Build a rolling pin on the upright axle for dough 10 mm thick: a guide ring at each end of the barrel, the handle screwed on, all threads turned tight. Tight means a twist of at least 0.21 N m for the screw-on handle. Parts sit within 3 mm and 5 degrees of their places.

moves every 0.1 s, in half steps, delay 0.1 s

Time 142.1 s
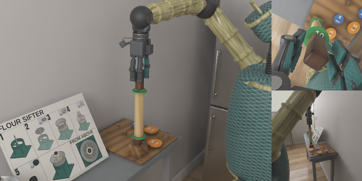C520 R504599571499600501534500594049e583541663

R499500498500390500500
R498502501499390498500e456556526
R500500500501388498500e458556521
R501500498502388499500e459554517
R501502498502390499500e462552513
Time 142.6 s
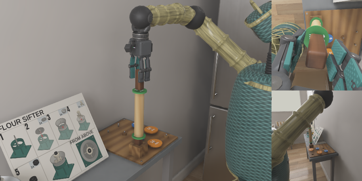C520 R504599571499600500436499577049e571556670

R500502500502390499500e466552510
R500500500502388499500e467552508
R500500500500388500500
R499500498500390500500e470546503
R502500499502394499500e471548500
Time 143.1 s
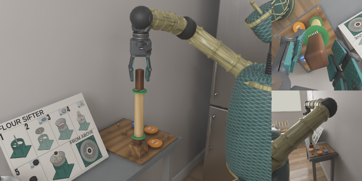C520 R504599571499600500401499483049e562569673

R500502500502394499500
R500502500502394499500e476542497
R502500499502394499500e473544494
R499502498502394499500e475542493
R499500498502394499500e479538494
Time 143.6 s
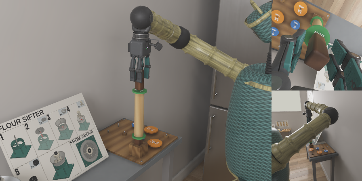C520 R504599571499600500452500413049e555581673

R502500499502394499500e481536491
R502500499502394499500e483534491
R500500500501394498500e485532492
R500500500501418498500
R500500500500460500500
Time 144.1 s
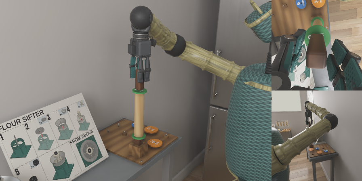C520 R504599571499600500554501416049e550591671

hold
hold
R500500500500500500469
hold
hold
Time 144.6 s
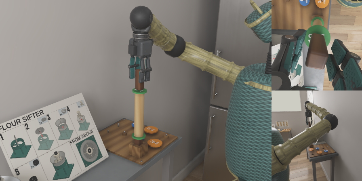C520 R504599571499600500562501422041e549592671

hold
hold
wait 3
R502500499500540500500e519458509
R500500500500580500500
R500500500500598500500e526450509
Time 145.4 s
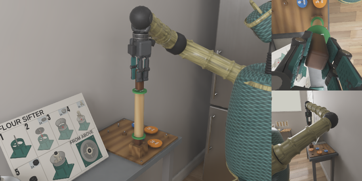C520 R504599571499600501546501411027e551588672

R500500500498604501500e523460506
R500500500498608501500e523460506
R500500500500608500500e524458503
R500500500500608500500e525456501
R500500500499608502500e527456500
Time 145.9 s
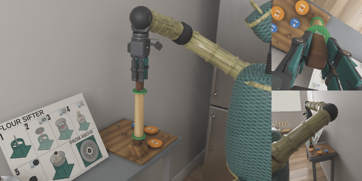C520 R504599571499600501460500408027e557576673

R500500500499608502500
R500500500498608501500e528454496
R500500500500608500500e527456494
R500500500500608500500
R500500500501610502500e536450489
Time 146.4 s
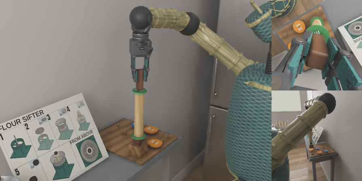C520 R504599571499600500400499495027e565564672

R500500500501608502500
R500500500500608500500e537452483
R500500500499608502500
R500500500501608502500e541450475
R500500500501608502500
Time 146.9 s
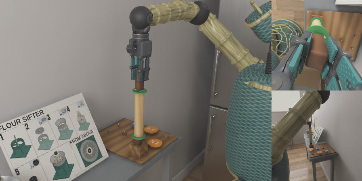C520 R504599571499600500443499582027e575550668

R499500498501608502500e542450466
R500500500501608502500
R500500500500604500500e543454462
R500500500498596501500e534466469
R500500500501594502500e529472472
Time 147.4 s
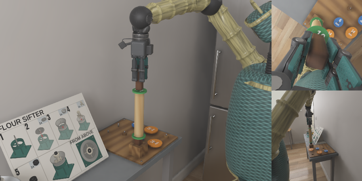C520 R504600571499600500530500596027e587537658

R500500500501600502500
R500500500501606502500e545462449
R500500500501606502500
R498500501501606502500e549464435
R500500500500608500500
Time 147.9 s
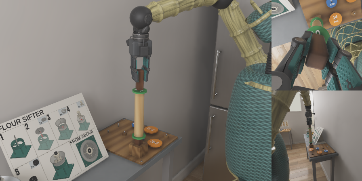C520 R504600571499600500597501522027e597528647

R500500500501608502500e546470425
R500500500501608502500
R500500500501598502500e540482425
R500498500502576501500
R500498500502548501522
